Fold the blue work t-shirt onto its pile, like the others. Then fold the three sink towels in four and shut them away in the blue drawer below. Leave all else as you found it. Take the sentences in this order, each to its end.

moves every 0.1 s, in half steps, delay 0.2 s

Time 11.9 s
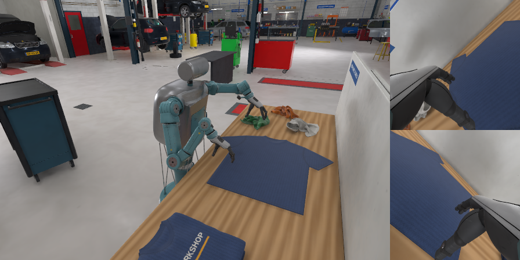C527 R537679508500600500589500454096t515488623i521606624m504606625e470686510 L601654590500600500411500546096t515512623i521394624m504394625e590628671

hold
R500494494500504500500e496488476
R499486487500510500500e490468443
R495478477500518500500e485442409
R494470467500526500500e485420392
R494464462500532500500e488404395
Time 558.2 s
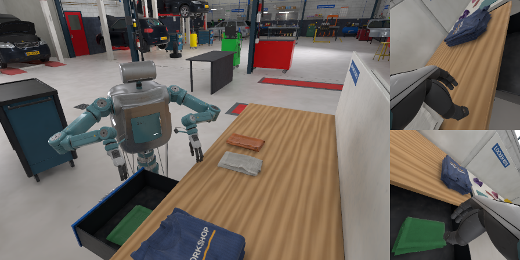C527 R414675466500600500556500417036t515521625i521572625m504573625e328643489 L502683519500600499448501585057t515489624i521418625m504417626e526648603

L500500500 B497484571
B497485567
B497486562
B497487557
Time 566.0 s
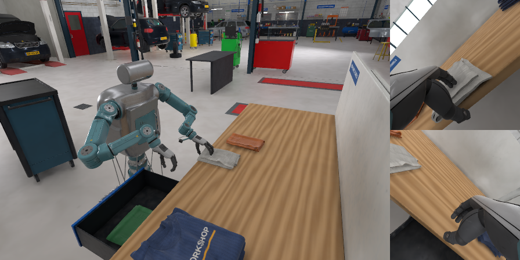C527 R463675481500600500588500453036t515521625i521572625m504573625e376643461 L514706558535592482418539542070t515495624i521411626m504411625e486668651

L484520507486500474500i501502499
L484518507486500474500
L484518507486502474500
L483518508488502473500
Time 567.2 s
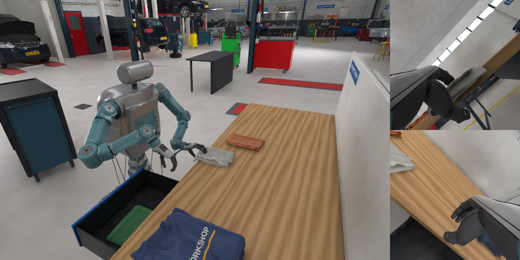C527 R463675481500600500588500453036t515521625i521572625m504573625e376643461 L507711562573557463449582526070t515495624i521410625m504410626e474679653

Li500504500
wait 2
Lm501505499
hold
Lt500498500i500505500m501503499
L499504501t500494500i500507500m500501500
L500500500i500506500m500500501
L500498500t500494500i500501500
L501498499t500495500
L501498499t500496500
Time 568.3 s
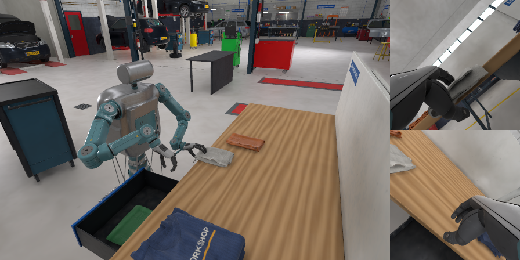C527 R463675481500600500588500453036t515521625i521572625m504573625e376643461 L507711562573557463449582526065t515491624i521412625m504410625e474679654

L501496499t500496500
L501494499t500496500m500500499
L501494499
L501494499t500497500
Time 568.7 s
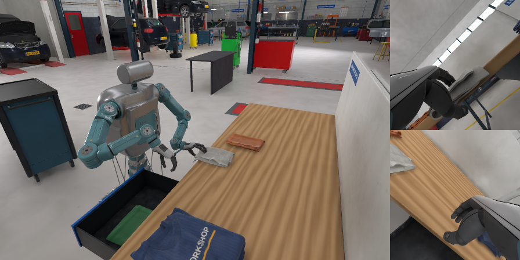C527 R463675481500600500588500453036t515521625i521572625m504573625e376643461 L507710562573557463449582526060t515486624i521411625m504410626e474679654

L501494499t500497500
L501494499
L501494499t500498500
L503494500t500498500
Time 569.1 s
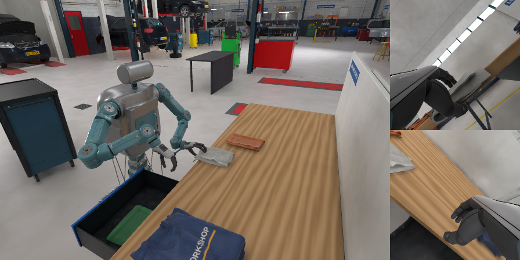C527 R463675481500600500588500453036t515521625i521572625m504573625e376643461 L507709561573557463449582526056t515482624i521412625m504410625e474678654

L503494500t500498500
L501494499t500498500
L500494497t500498500
L501494499t500498500
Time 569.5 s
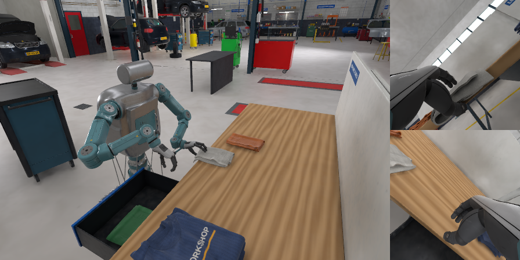C527 R463675481500600500588500453036t515521625i521572625m504573625e376643461 L508708561573557463449582526055t515481624i521412625m504410625e475678654

L501494499
L501494499t500494499i500507500m500503500
L501494499t500503500i500502500m500501500
L500494500t500498500i500506500m500505500
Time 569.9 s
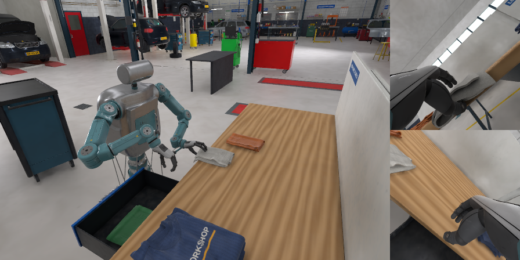C527 R463675481500600500588500453036t515521625i521572625m504573625e376643461 L508707561573557463449582526053t515479624i521412625m504410625e475678654

L500494500i500505500m500505500
Lt500498500
L501498499t500498500i500505500m500505500
Lt500498500i500505500m500505500
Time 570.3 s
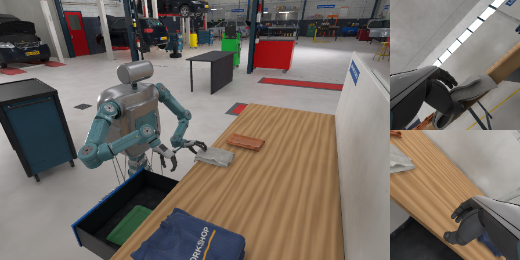C527 R463675481500600500588500453036t515521625i521572625m504573625e376643461 L508705561573557463449582526045t515477624i521419625m504415625e475677654

L500500500i500505500
Lt500498500i500505500m500504500
Lt500498500i500504500m500505500
Lt500497500i500504500
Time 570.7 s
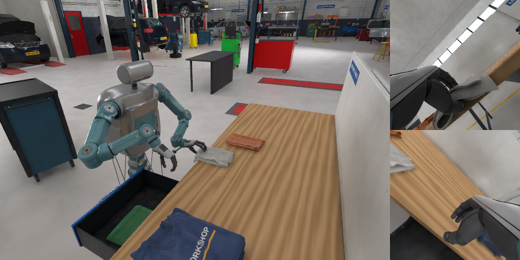C527 R463675481500600500588500453036t515521625i521572625m504573625e376643461 L508705561573557463449582526038t515476624i521425625m504420625e475677654

Li500504500m500504500
Lt500497500i500504500m500504500
Lt500497500i500504500m500504500
Lt500496500i500504500m500504500
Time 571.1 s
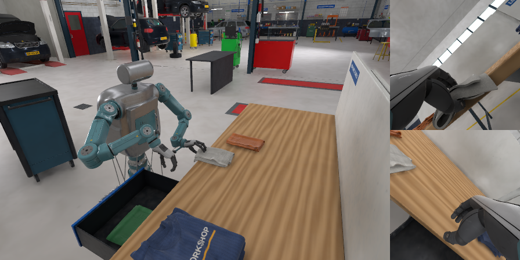C527 R463675481500600500588500453036t515521625i521572625m504573625e376643461 L508705561573557463449582526031t515473624i521430625m504425625e475677654

Lt500496500i500505500m500504500
Lt500496500i500505500m500504500
Lt500496500i500505500m500504500
Lt500496500i500506500m500504501
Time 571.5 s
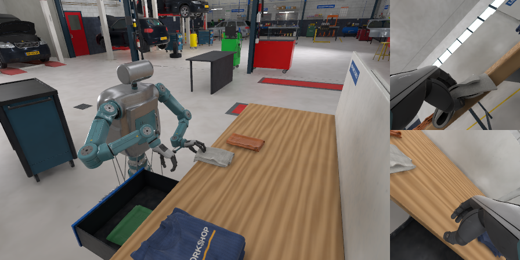C527 R463675481500600500588500453036t515521625i521572625m504573625e376643461 L508705561573557463449582526023t515470625i521434626m504430625e475677654

Lt500495500i500506500m500504501
Lt500494499i500507499m500505500
Lt500493499i500508499m500506499
Lt500495499i500509499m500507499
